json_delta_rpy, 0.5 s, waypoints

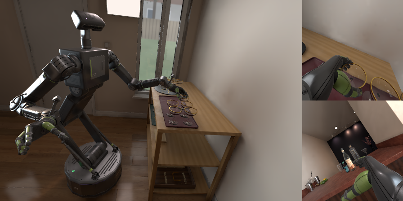R 315 -574 1030, 95 -30 -12, -23 -89 40, 96, tips 15 -12 123, 21 106 124, 4 106 125, -13 107 122, -28 104 102. L 699 294 936, 65 -42 -63, -53 -85 1, 79, tips 15 -2 124, 22 -98 126, 3 -93 125, -12 -90 121, -27 -88 109. Base. Camera 729 -840 1386, -24 88 -42, 95 30 9

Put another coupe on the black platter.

{"right": {"position": {"x": -0.3, "y": -0.2, "z": 0.0}, "rotation": {"roll": -0.1, "pitch": 0.0, "yaw": 0.0}}, "left": {"position": {"x": -36.1, "y": 49.2, "z": 32.0}, "rotation": {"roll": 0.2, "pitch": -0.2, "yaw": 12.6}, "grip": 0.67, "thumb": {"thumb_x": 0.9, "thumb_y": -25.1, "thumb_z": -0.5}, "index": {"index_x": -1.3, "index_y": 12.9, "index_z": 1.9}, "middle": {"middle_x": 1.0, "middle_y": 11.2, "middle_z": -1.1}, "ring": {"ring_x": 0.0, "ring_y": 0.2, "ring_z": 0.0}, "little": {"little_x": -1.1, "little_y": -3.8, "little_z": -1.3}}, "base": {"forward": 0.0, "left": 0.1, "turn_left": 0.0}}
